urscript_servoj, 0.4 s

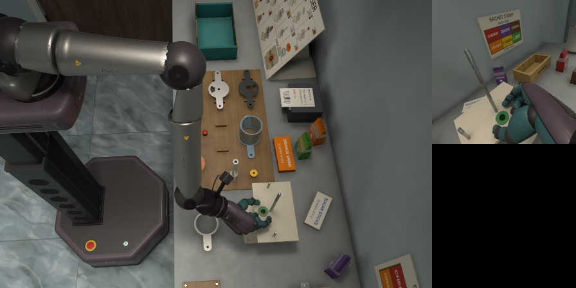R joints 10 92 -30 85 -11 -57 98, 603 -256 119, 67 36 -65, 48 -88 1, 24, tips 15 19 124, 15 74 125, 6 43 74, -10 41 65, -21 40 59. Torso joints 944. Base. Camera 437 -541 1163, 4 43 -90, 100 -6 1
servoj([0.1746, 1.5983, -0.5210, 1.4765, -0.1951, -0.9946, 1.7105])
rq_move(190)
set_thumb([0.015, 0.019, 0.124])
set_index([0.015, 0.074, 0.125])
set_middle([0.006, 0.043, 0.074])
set_ring([-0.010, 0.041, 0.065])
set_little([-0.021, 0.040, 0.059])
set_torso([0.944])
set_base([0.000, 0.000, 0.0000])

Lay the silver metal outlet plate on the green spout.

servoj([0.0708, 1.5265, -0.5083, 1.6634, -0.1458, -1.0595, 1.6685])
set_index([0.015, 0.074, 0.126])
set_ring([-0.010, 0.040, 0.066])
set_little([-0.022, 0.040, 0.058])
set_base([0.000, 0.000, 0.0001])
